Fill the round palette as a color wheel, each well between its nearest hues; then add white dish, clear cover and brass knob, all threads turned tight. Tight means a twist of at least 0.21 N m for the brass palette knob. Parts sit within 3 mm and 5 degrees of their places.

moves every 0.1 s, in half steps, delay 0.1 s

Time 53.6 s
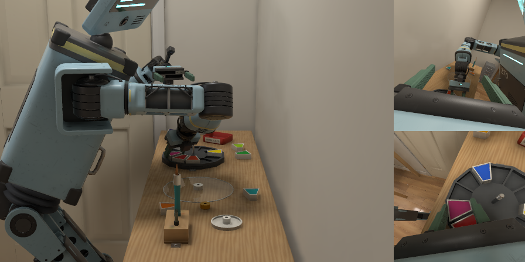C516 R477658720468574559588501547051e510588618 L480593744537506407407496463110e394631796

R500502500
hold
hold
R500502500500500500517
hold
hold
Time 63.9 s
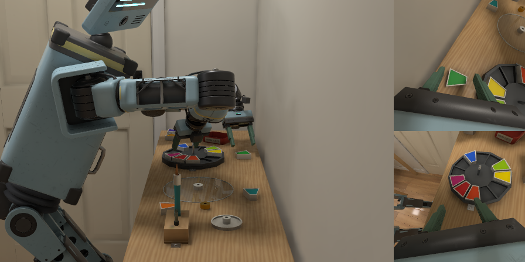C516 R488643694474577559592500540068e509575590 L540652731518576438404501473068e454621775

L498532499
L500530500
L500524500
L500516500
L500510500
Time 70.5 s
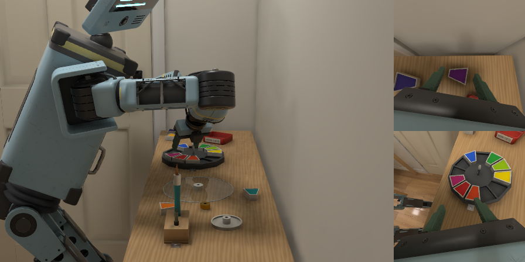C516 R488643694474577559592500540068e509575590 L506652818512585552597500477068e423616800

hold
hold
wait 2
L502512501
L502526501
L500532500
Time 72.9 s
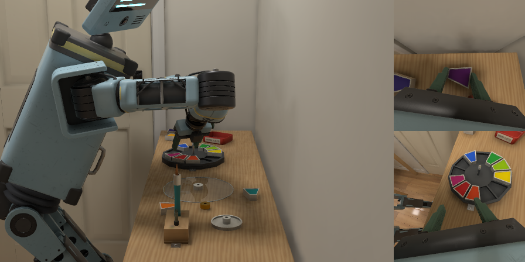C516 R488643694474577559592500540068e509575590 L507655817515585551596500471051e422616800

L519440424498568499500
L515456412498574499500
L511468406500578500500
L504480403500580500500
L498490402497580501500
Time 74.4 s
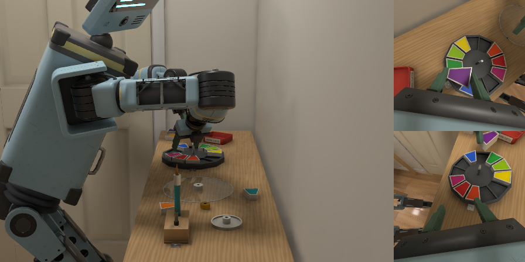C516 R488643694474577559592500540068e509575590 L495643746533585458421500438051e410608806

L428522433500572500500
L430524443500564500500
L445524459500546500500
L464524477500528500500
L483524489499514502500
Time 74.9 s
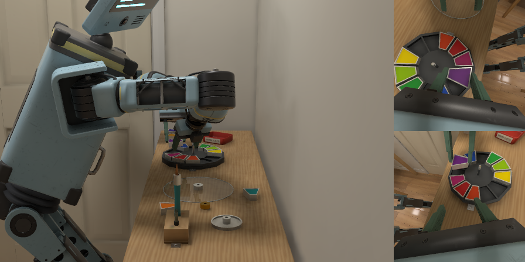C516 R488643694474577559592500540068e509575590 L477649729503585447400501495051e414613804

L495522496
L500516500500500500500
L501510503
hold
hold
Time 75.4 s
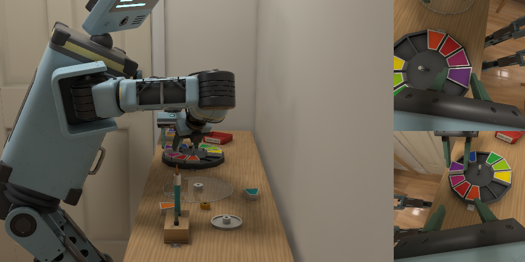C516 R488643694474577559592500540068e509575590 L474654728499585447400500502051e413615803

L500500500
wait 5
L501502498
L499506497
L498510499502500501500
L500512500
L500514500
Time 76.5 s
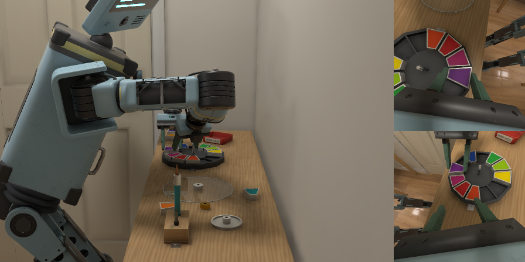C516 R488643694474577559592500540068e509575590 L474655727499585447400500501051e413616803

L500514500
L500510500
hold
hold
L500502500500500500517
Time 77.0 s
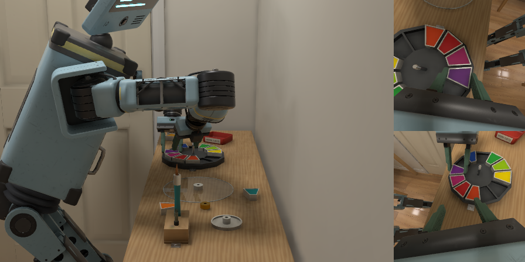C516 R488643694474577559592500540068e509575590 L474658727499585447400500501051e413617802

hold
hold
hold
L500500500
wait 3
Le495524490
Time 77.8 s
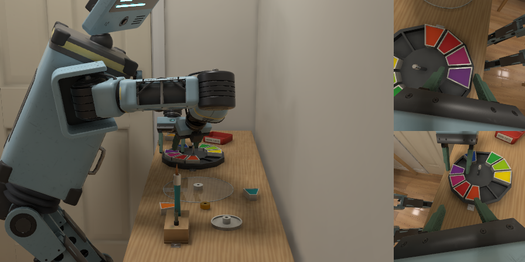C516 R488643694474577559592500540068e509575590 L474658727499585447400500501068e413617802

Le491544479
Le491548475
Le493546474
Le495550470
Le494552465
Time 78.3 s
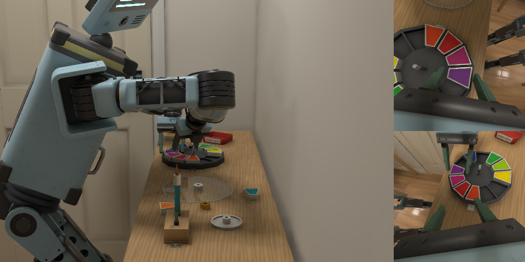C516 R488643694474577559592500540068e509575590 L474658727499585447400500501068e411627797

Le496550462
Le497550458
Le500536468
L500500500502498501500
hold
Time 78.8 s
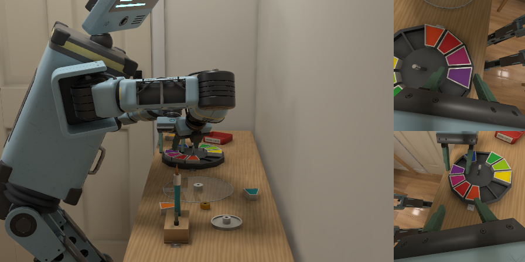C516 R488643694474577559592500540068e509575590 L474658727499585447400500501068e410640788

L500500500500500500500
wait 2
L500492500
L502480501
L514466518500488500500
L530456544500472500500
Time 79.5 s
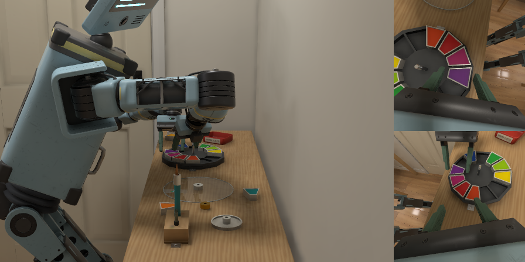C516 R488643694474577559592500540068e509575590 L474656727499585447400500501068e411639788

L542460568500454500500
L549472584500440500500
L546482591500430500500e464486516
L538488594500424500500e457492511
L529494591500422500500e453494510
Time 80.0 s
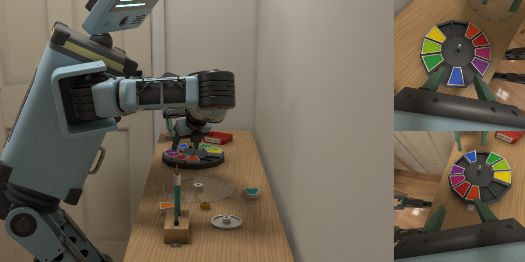C516 R488643694474577559592500540068e509575590 L485647746523585453410500456068e406634793

L521496588501420498500e455496506
L513496582501418498500e461502500
L507500580502414501500e470508495
L500502575502414501500e481514488
L494502569501412498500
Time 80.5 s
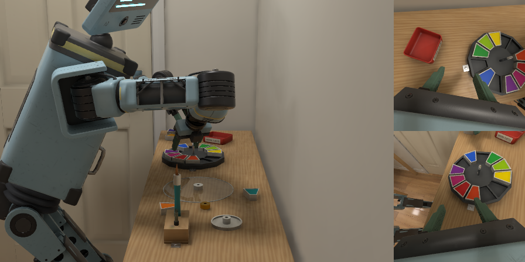C516 R488643694474577559592500540068e509575590 L491646770550585483468500405068e395633794

L486506563500412500500
L477508558500412500500
L466510553500412500500e499490508
L456512547500414500500e491456535
L447514542502422501500e489446539
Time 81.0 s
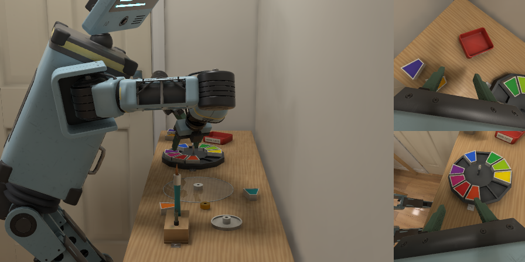C516 R488643694474577559592500540068e509575590 L486648788546585525549499413068e393636792

L444518532500434500500e488448532
L457518517500454500500e489462523
L476514508500474500500e495478513
L489508500e499490504
hold
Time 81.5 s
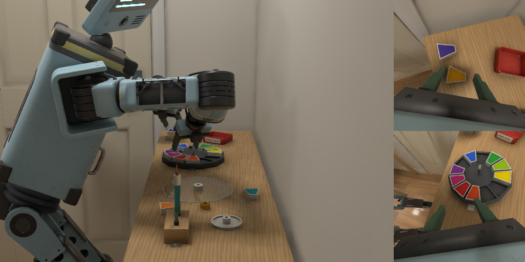C516 R488643694474577559592500540068e509575590 L474652795527584546586500449068e390625799

L500500500499500502500
L500500500
hold
hold
L500514500e495490507
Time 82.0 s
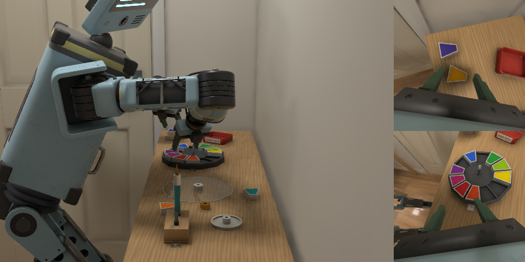C516 R488643694474577559592500540068e509575590 L473652795526585546587500450068e390625799

L502528501e494480510
L501532503500498500500e495476513
L499530502e496478511
L500526500e495490507
L500518500
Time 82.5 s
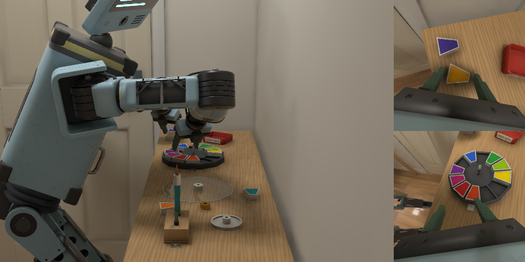C516 R488643694474577559592500540068e509575590 L473659795526585546587500451068e389620802

L501510498
hold
L500500500
L500500500500500500471
L500500500
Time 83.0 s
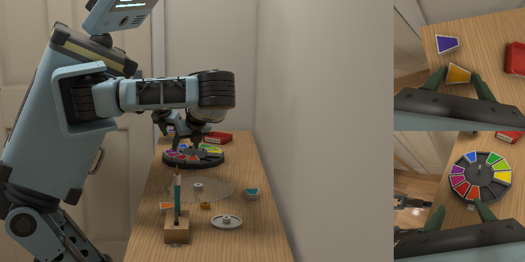C516 R488643694474577559592500540068e509575590 L473661795526585546587500451068e389620802

hold
hold
hold
hold
L500486500
L507474498500504500500
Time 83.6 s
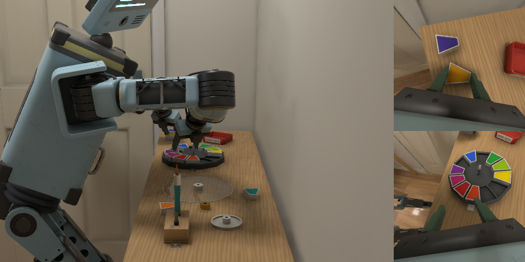C516 R488643694474577559592500540068e509575590 L473661795526585546587500451051e389620802

L542464493500520500500
L579460486500540500500
L599462477498558499500
L607468469499572497500
L602474460501580498500
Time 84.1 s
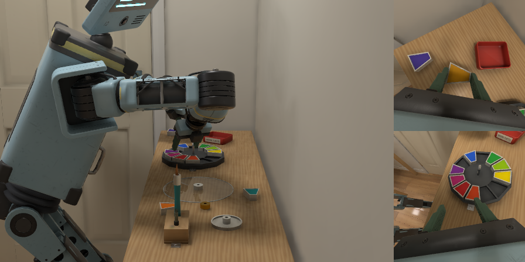C516 R488643694474577559592500540068e509575590 L491651791540585534565500424051e398621802

L592478452500584500500
L581480446500588500500
L573484440499590497500
L560486435499590497500
L550486427500590500500
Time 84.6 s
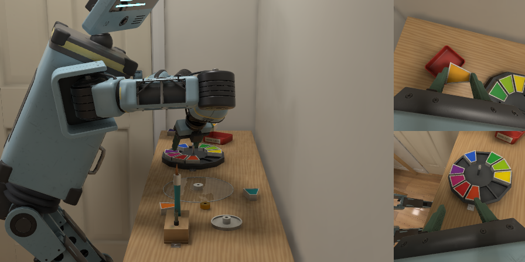C516 R488643694474577559592500540068e509575590 L514646777553585494489500401051e412620801

L541488422500588500500
L533492416500588500500
L524494413500588500500
L515494407500588500500
L506496403500586500500
